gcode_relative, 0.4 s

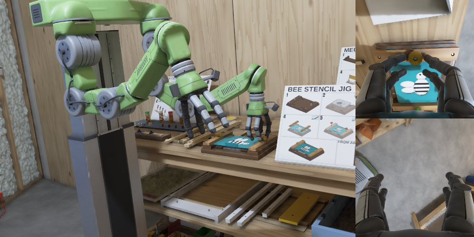R 580 -197 246, 34 0 -94, 83 -47 30, 126, tips 18 -74 147, 18 74 147, -18 74 147, -18 -74 147. L 438 359 67, 1 1 -100, -6 -100 -1, 36, tips 19 26 147, 18 -26 147, -18 -26 147, -18 26 146. Base. Camera 1096 -904 461, -64 74 -20, 77 63 -10

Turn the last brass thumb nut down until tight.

T2 G91 G1 X0.3 Y-0.3 Z-0.6 A0.0 B0.0 C0.0 S10.8
T2 M100 (thumb) 0.0 -1.8 0.1
T2 M100 (index) 0.0 5.8 0.0
T2 M100 (middle) 0.0 5.8 0.0
T2 M100 (ring) 0.0 -6.5 0.0
